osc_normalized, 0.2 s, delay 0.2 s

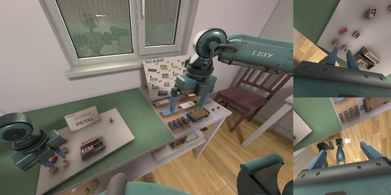R 346 -231 251, 0 0 -100, 0 -100 0, 110. L 354 282 68, 0 0 -100, 70 -72 0, 28. Base. Camera 114 -20 494, 78 -19 -59, -23 -97 0

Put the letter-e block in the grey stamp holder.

[0.000, 0.000, 0.000, 0.000, 0.000, 0.000, -1.00, -0.023, 0.068, -0.020, -0.001, -0.007, 0.203, 0.48, 0.000, 0.000, 0.000]
